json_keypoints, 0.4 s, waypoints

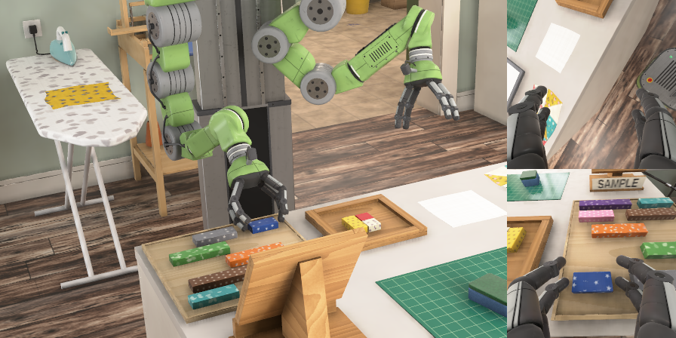R 531 -88 39, 76 12 -64, 16 -99 0, 74, tips 18 -45 146, 18 45 146, -18 45 147, -18 -44 147. L 301 398 130, 47 -9 -88, -74 -59 -33, 126, tips 18 74 147, 18 -74 147, -18 -74 147, -18 74 147. Base. Camera 2163 -430 857, -90 18 -39, 22 97 -6
{"right": {"points": [439.8, -103.0, 115.5, 523.8, -42.2, 39.2, 538.4, -134.6, 38.9], "thumb": [18.4, -45.0, 146.4], "index": [18.4, 44.6, 146.3], "middle": [-18.4, 44.9, 146.7], "ring": [-18.4, -44.5, 146.8]}, "left": {"points": [245.3, 409.0, 235.1, 247.4, 355.3, 105.3, 355.3, 441.0, 153.8], "thumb": [18.4, 74.0, 146.6], "index": [18.4, -74.1, 146.5], "middle": [-18.4, -74.1, 146.5], "ring": [-18.4, 74.1, 146.5]}, "base": [0.0, 0.0, 0.000]}

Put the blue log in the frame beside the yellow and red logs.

{"right": {"points": [439.8, -103.5, 115.2, 524.7, -47.9, 38.9, 537.6, -130.0, 38.7], "thumb": [18.4, -40.0, 146.4], "index": [18.4, 39.6, 146.3], "middle": [-18.4, 39.9, 146.7], "ring": [-18.4, -39.5, 146.8]}, "left": {"points": [245.6, 409.2, 235.0, 247.6, 355.6, 105.1, 355.5, 441.3, 153.6]}, "base": [0.0, 0.1, 0.000]}
